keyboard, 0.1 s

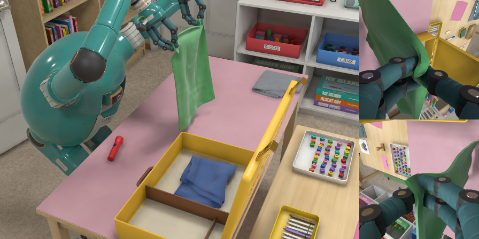R -30 581 1248, 59 80 -8, -74 58 34, 0, tips 0 -5 146, 12 6 147, -12 7 147. L 57 583 1434, 33 76 -56, 75 -57 -33, 0, tips 0 7 146, 12 -4 147, -12 -3 146. Base. Camera 978, -1 58 82, 100 1 0

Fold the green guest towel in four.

-
